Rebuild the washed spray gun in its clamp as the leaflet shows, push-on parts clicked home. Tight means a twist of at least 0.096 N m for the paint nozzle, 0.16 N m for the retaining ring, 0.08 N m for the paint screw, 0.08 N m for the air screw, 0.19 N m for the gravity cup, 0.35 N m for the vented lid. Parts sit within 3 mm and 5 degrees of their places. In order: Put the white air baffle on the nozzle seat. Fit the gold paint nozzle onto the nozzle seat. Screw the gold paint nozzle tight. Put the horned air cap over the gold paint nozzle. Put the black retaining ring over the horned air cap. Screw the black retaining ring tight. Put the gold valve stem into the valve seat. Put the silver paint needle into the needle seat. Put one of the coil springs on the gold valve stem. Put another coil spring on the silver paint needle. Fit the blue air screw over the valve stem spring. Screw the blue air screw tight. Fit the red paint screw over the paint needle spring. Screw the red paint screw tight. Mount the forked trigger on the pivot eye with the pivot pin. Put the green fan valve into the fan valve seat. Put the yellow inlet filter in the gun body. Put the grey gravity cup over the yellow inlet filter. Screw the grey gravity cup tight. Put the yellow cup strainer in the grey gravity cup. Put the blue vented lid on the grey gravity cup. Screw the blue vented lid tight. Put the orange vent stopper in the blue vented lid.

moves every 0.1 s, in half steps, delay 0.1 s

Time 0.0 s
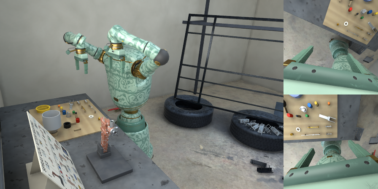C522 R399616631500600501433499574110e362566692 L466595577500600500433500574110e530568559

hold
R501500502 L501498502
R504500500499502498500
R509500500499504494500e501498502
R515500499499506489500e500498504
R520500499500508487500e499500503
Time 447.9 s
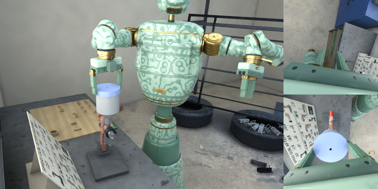C522 R471582455501600500577499564100e456546523 L607581455489594467416473452034e665552516

R498508501
R499502503
hold
hold
R501504502
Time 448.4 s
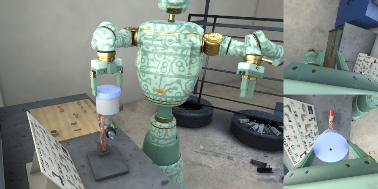C522 R471583454500600500577500564100e456547523 L607581454489594467416473452034e665552516

R501506502
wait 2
R501504502
R501502502502508499500
R501502502502546499500
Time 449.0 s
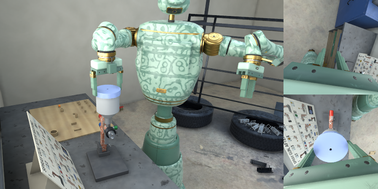C522 R471583454500600500577500564100e456547523 L607581455489594467416473452034e665552516

R501502502502586499500
R501502502502606499500
R501502502502608499500
R503502501502608499500
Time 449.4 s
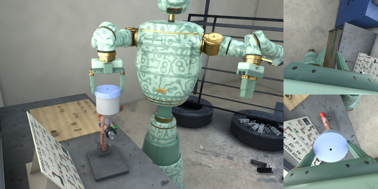C522 R471583454500600500600500505100e455544523 L607581455489594467416473452034e665552516

R503502501501608497500
R503502501501610497500
R503502501501608497500e495480503
R502502499501608497500
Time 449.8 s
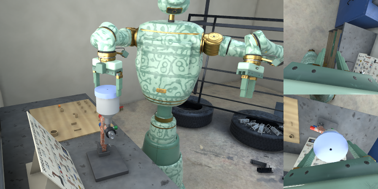C522 R471583454500600500571500430100e455540524 L607581455489594467416473452034e665552516

R502502499501608497500
R502502499501608497500
R502502499502608499500
R501502502502606499500
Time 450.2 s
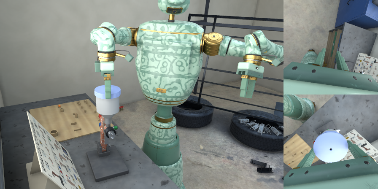C522 R471583454500600500497500400100e454537524 L606581455489594467416473452034e665552516

R501502502502608499500
R503502501502608499500e501480502
R503500501501608497500
R503500501501608497500
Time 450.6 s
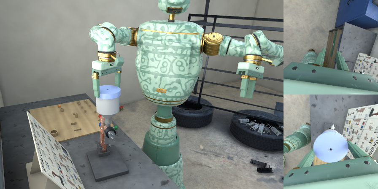C522 R471584454500600500424500435100e454533525 L606581455489594467416473452034e666551516

R503500501503608496500
R503500501503608496500
R503500501503608496500e508484502
R503500501500608496500
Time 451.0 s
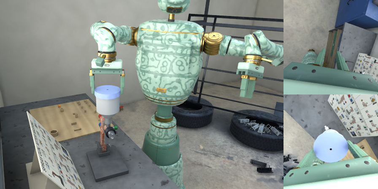C522 R471584454499600501401499512100e456530525 L606581455489594467416473452034e665551516

R503500501500608496500
R503500501500606496500e496500502
R503500501498606496500
R503500501498608496500e491506500
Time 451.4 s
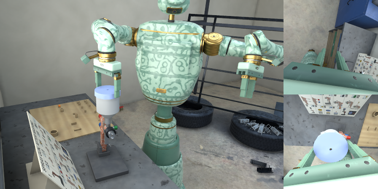C522 R471584455499600501441499581100e456528525 L606581454489594467416473452034e665552516

R504500500498600496500
R504496500498562496500
R504494500
R504492500497502499500
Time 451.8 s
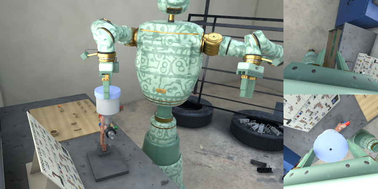C522 R471584455500600501495499600100e456529525 L606581454489594467416473452034e665552516

hold
hold
R504496500497498499510
R504500500497490499500
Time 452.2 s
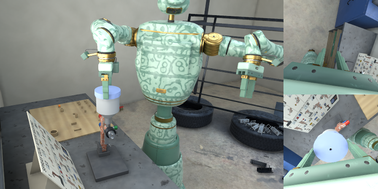C522 R471584455501600501496499600110e456529525 L606581454489594467416473452034e665552516

R500502500498456501500
R497502499498418501500
R496500500500400500500
R498500501500394500500
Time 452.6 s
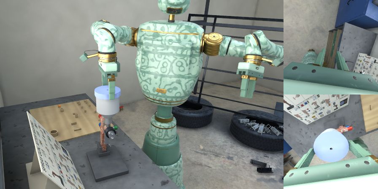C522 R471584454500600501446500584110e455532525 L606581455489594467416473452034e665552516

R501500502498396501500
R501500502498396501500
R498500501500396500500
R498500501500396500500e500510500
